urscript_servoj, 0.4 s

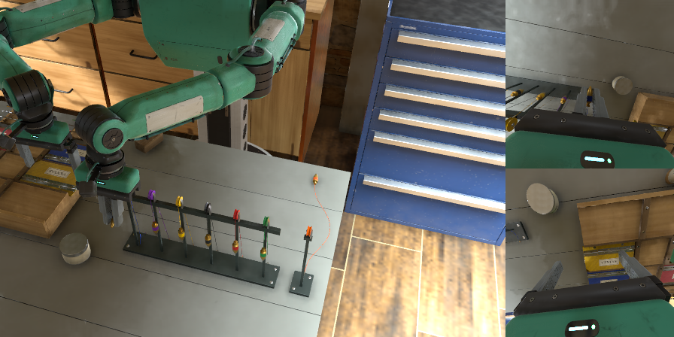R joints 93 33 -84 84 -88 98 -129, 668 -184 139, 0 0 -100, 0 -100 0, 110. L joints 99 1 -89 36 -90 90 -148, 813 34 174, 15 -1 -99, -6 -100 0, 12. Torso joints 516. Camera 1404 437 957, -71 -14 -69, -22 98 2
servoj([1.6264, 0.5822, -1.4619, 1.4582, -1.5428, 1.7132, -2.2601]) # right
rq_move(0) # right
servoj([1.7193, 0.0113, -1.5582, 0.6309, -1.5792, 1.5657, -2.5810]) # left
rq_move(228) # left
set_torso([0.516])

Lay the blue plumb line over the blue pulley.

servoj([1.6560, -0.0263, -1.5600, 0.5516, -1.5412, 1.6386, -2.6233]) # left
rq_move(255) # left
